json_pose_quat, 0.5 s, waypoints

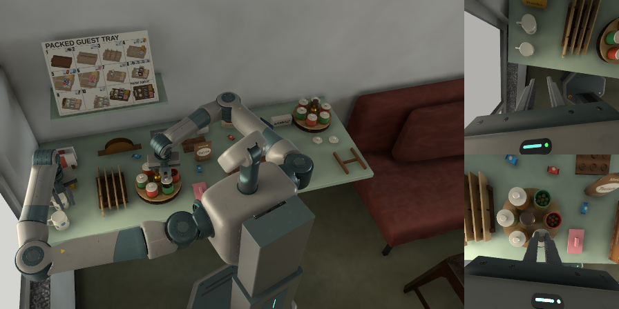R 498 109 123, 17 -7 -98, -38 -92 0, 16. L 484 521 239, 0 0 -100, 0 -100 0, 30. Base. Camera -576 509 1558, 54 -38 -75, -54 -84 4
{"right": {"position": [0.498, 0.109, 0.123], "rotation": [0.018, 0.977, -0.193, 0.089], "gripper": 0.016}, "left": {"position": [0.484, 0.521, 0.239], "rotation": [0.001, 1.000, 0.001, 0.002], "gripper": 0.030}, "base": [0.000, 0.000, 0.000]}

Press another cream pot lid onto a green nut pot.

{"right": {"position": [0.497, 0.107, 0.119], "rotation": [0.017, 0.977, -0.193, 0.089], "gripper": 0.008}, "left": {"position": [0.485, 0.521, 0.240], "rotation": [0.003, 1.000, 0.007, 0.000]}}
